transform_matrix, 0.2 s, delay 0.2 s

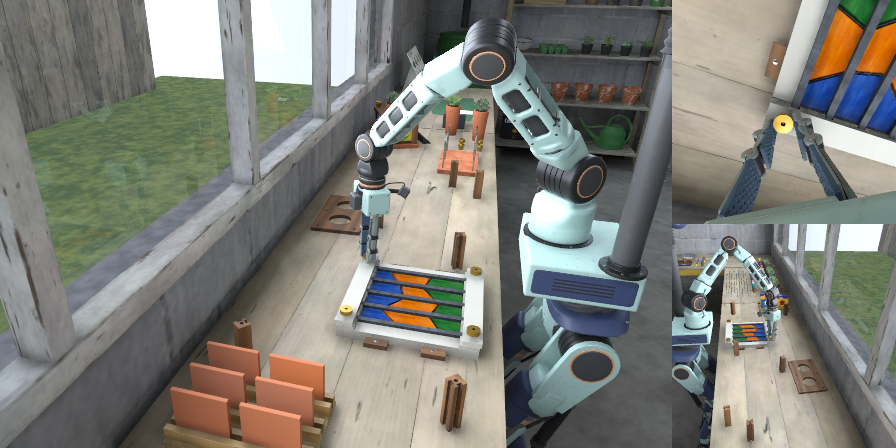R 468 15 66, 1 0 -100, -56 83 -1, 27. Base. Camera 243 1169 708, 24 -87 -43, -96 -27 1
matrix: -0.826 -0.563 0.014 0.468 -0.563 0.827 0.001 0.015 -0.012 -0.007 -1.000 0.066; gripper: 0.027
base: 0.000 0.000 0.000

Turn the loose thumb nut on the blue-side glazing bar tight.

matrix: -0.999 0.045 0.001 0.464 0.045 0.999 0.012 0.017 -0.001 0.012 -1.000 0.064; gripper: 0.017
